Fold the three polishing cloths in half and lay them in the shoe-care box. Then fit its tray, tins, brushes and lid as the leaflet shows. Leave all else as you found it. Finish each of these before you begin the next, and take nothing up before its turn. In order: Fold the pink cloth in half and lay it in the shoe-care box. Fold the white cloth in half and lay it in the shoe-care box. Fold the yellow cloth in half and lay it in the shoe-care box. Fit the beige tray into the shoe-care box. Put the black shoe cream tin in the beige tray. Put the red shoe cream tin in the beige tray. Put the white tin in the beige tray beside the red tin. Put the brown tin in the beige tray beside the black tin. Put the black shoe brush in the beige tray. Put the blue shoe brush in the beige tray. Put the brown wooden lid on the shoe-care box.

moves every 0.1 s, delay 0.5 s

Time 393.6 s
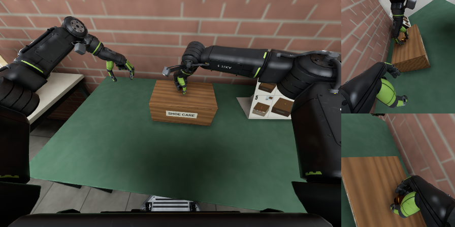C549 R514592372518598497459510590032t516523624i521570626m503571626r488572622l472573609e580536309 L442577376500600500406500467059t515491624i523416625m507416625r490460566l479461560e400547301 E500549

R501484498t500487500i500513500m500513500r500513500l501509499
R501477498t500496500i500504500m500503500r500503500l500502499
R503469497t500485500i500514500m500514500r500514500l500513496
R506466494500502501500t500494500i500505500m500505500r500505499l500505498
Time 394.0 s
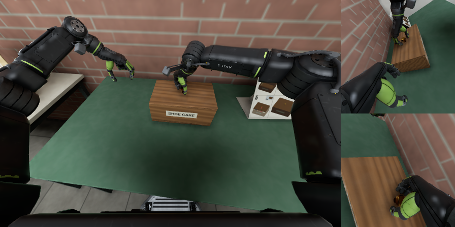C549 R514591372518598497459510590046t515517624i521577626m504578625r488578622l472580609e580536309 L442577376500600500406500467059t515491624i523416625m507416625r490460566l479461560e400547301 E500549

R516474485501505502500t500490500i500510500m500510500r500510499l500510496e516485489
R526485477501506502500t500494500i500506500m500507500r500507500l499507497
R532491472501507502500r500506500
R534493471501508503500t500497499i500502499r500503500l500504498
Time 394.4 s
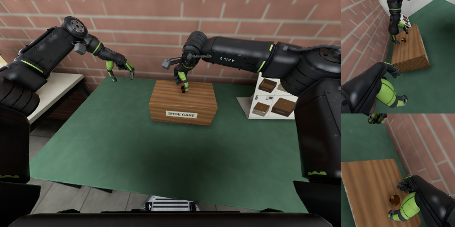C549 R514583372518598497458510590068t515506625i521589626m504588625r488589622l473589609e580533308 L442577376500600500406500467059t515491624i523416625m507416625r490460566l479461560e400547301 E500549

R534493471501509503500m500502500l500502499
R533493471501509503500i500503499r500502500
R532494470501508503500t500499500
R532493470501508503500t500498500i500505499m500502500r500502500l500501499
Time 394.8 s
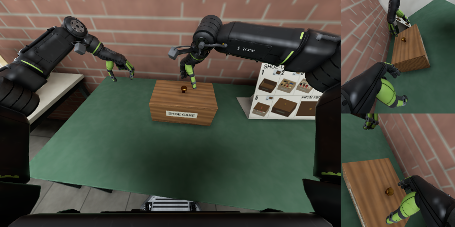C549 R522574365515599498465508593092t515493625i521601626m504600626r487601622l472599605e587527303 L442577376500600500406500467059t515491624i523416625m507416625r490460566l479461560e400547301 E500549

R533493471500508502500
R533493471500508503500t500498500i500504499m500502500r500502500l500502499
R532494471501508503500
R532494471501508502500t501499500i500502500m500502500r500502500l499504498e525507466
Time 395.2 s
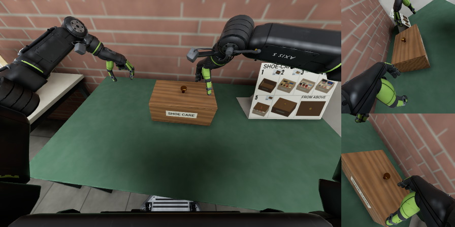C549 R536572353510599498477504597095t515491624i521599626m504603626r487603622l472602604e602527294 L442577376500600500406500467059t515491624i523416625m507416625r490460566l479461560e400547301 E500549

R530494473500508502500r500501500
R526494476500507502500t500499500
R519495482500505502500i500501500
R513497487500503501500i500501500
